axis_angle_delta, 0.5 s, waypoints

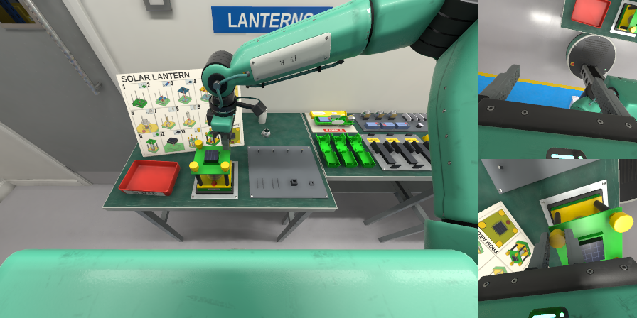R 478 40 150, 0 0 -100, -99 11 0, 23. L 307 467 565, 0 0 -100, 0 -100 0, 110. Base. Head 0 52. Camera 129 2 513, 62 0 -79, 0 -100 0

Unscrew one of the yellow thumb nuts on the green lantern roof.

right position: 0.0 0.0 0.0; rotation: 0.01 0.00 1.00 68.1; gripper: 0.0
left position: 0.0 0.0 0.0; rotation: 0.81 -0.58 -0.01 0.1
base: 0.0 0.0 0.0
